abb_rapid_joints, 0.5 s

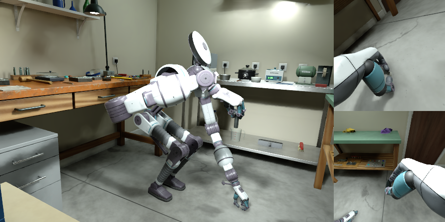R joints 39 76 22 132 82 -66 56, 635 -333 819, 6 52 -85, 99 -11 0, 3, tips 22 44 153, 23 79 154, 9 56 79. L joints 48 27 -50 69 -15 -20 54, 586 153 -1, 4 -2 -100, -96 28 -5, 10, tips 24 -36 133, 26 -79 135, 9 -54 93. Torso joints 142. Base. Camera 1001 -1444 1069, -57 80 -21, 81 59 4
T_ROB_R: MoveAbsJ [38.9,75.6,21.7,131.5,82.4,-65.7,55.5], vmax, fine, tool0;
T_ROB_R: g_MoveTo 2.7;
T_ROB_R: Set_thumb [21.9,44.3,152.7];
T_ROB_R: Set_index [23.3,79.0,154.4];
T_ROB_R: Set_middle [8.7,55.7,79.0];
T_ROB_L: MoveAbsJ [47.7,26.5,-50.2,69.4,-14.6,-20.4,54.0], vmax, fine, tool0;
T_ROB_L: g_MoveTo 10.0;
T_ROB_L: Set_thumb [24.0,-36.4,133.0];
T_ROB_L: Set_index [26.0,-79.2,135.2];
T_ROB_L: Set_middle [8.5,-54.4,92.9];
Set_torso [141.7];
Set_base [0.0,0.0,0.0];

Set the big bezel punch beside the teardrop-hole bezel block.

T_ROB_R: MoveAbsJ [39.0,75.7,21.7,131.5,82.5,-65.7,55.5], vmax, fine, tool0;
T_ROB_R: g_MoveTo 0.0;
T_ROB_R: Set_thumb [25.8,70.4,142.6];
T_ROB_R: Set_index [27.3,53.6,145.2];
T_ROB_R: Set_middle [8.7,54.9,79.7];
T_ROB_L: MoveAbsJ [47.6,26.5,-50.0,69.4,-14.9,-20.2,54.0], vmax, fine, tool0;
T_ROB_L: g_MoveTo 0.4;
T_ROB_L: Set_thumb [24.1,-41.8,133.0];
T_ROB_L: Set_index [26.9,-69.3,135.3];
T_ROB_L: Set_middle [9.0,-54.4,92.6];
Set_base [0.2,0.0,0.0];
